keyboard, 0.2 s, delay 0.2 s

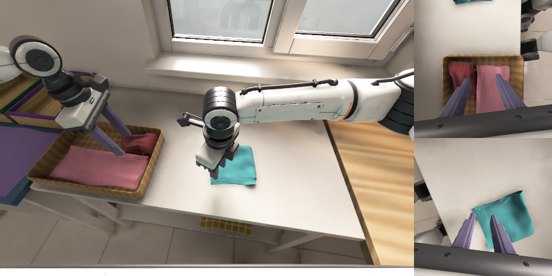R 33 474 250, 4 100 6, 53 -7 85, 34. L -247 407 303, 21 98 0, 0 0 -100, 58. Base. Head 0 52. Camera 1297, 0 79 61, 100 0 0

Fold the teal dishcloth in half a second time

R> a2 f6 s2 i1 q8 l1 x5
